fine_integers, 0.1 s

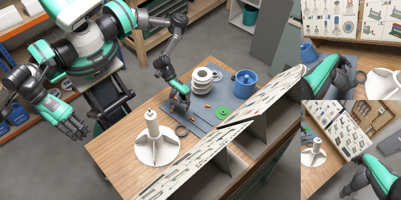R 472 -280 1275, 0 0 -100, 94 34 0, 96, tips 15 -12 123, 21 106 124, 4 106 125, -13 107 122, -28 104 102. L 511 147 987, 29 -44 -85, -85 -53 -2, 29, tips 15 -17 124, 15 -77 126, 6 -44 74, -10 -40 66, -21 -39 60. Base. Camera 1040 -304 1964, -53 31 -79, 63 77 -12
47207,-28014,127478,-17999,-25736,66,9600,1496,-1204,12306,2109,10564,12424,397,10633,12532,-1253,10669,12162,-2813,10436,10223,51095,14728,98681,24474,-13560,7138,2856,1519,-1689,12440,1509,-7731,12568,620,-4359,7416,-976,-4044,6591,-2111,-3879,5971,0,0,0

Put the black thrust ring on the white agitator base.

47213,-28037,127469,-17994,-25732,64,9600,1492,-1200,12307,2112,10562,12425,393,10631,12533,-1256,10666,12164,-2815,10434,10224,53130,13156,96237,22763,-17346,4990,5081,1519,11,12440,1509,-9331,12568,609,-4386,7392,-1016,-3970,6631,-2082,-3860,6005,-5,10,1
